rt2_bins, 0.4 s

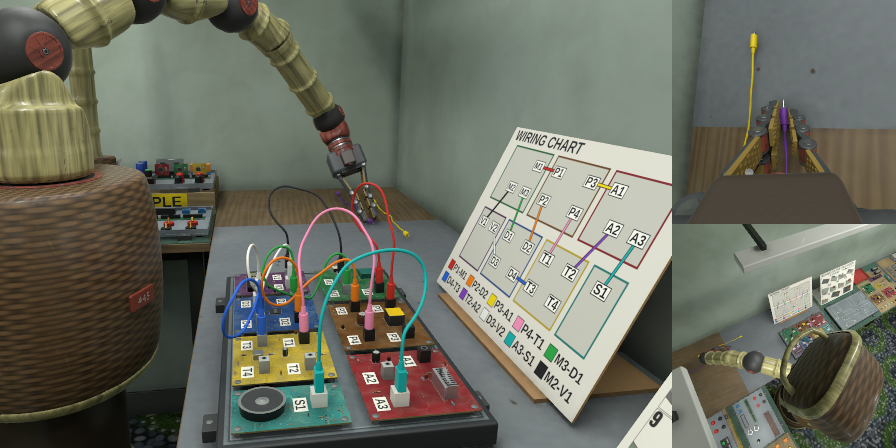R 435 625 824, 47 -31 -83, -84 -45 -31, 11. Base. Camera 711 -701 1160, -25 93 -26, 96 26 1

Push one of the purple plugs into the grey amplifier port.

0 128 127 140 128 127 128 240 128 128 128
